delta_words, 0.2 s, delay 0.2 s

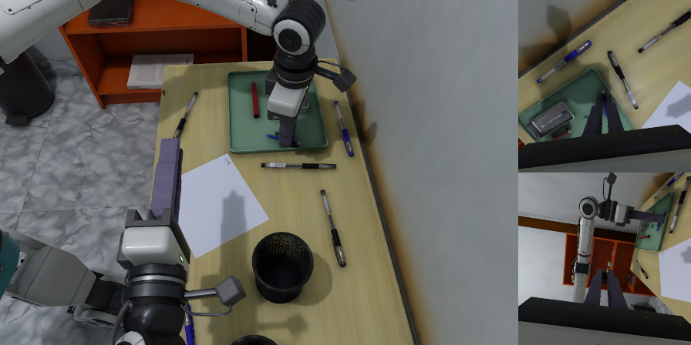R -119 407 288, -4 0 100, 0 100 0, 12. L 59 584 450, 0 100 0, -34 0 -94, 10. Base. Camera 600, 0 85 53, 100 0 0

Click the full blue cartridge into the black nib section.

R right 0 tipaway 0 close 4 L up 6 close 10
